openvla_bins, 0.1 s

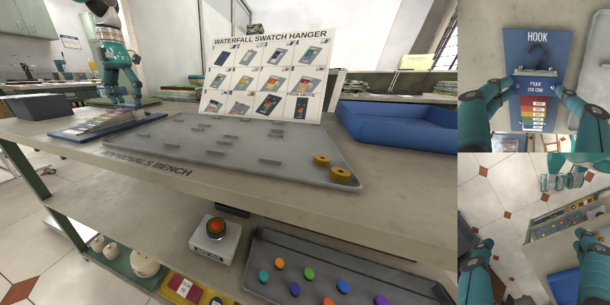R 308 -57 -150, 0 90 45, -74 -30 60, 126, tips 0 -75 146, 12 74 147, -12 74 147. L -321 -167 481, -2 90 44, 93 18 -32, 67, tips 0 43 146, 12 -41 147, -12 -41 147. Base. Camera 138, 0 -89 -45

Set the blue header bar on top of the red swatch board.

128 128 128 128 128 128 255 128 128 128 128 128 128 128 128 128 128 129 129 128 128 128 105 128 128 128 128 128 128 128 128 128 128 128 128
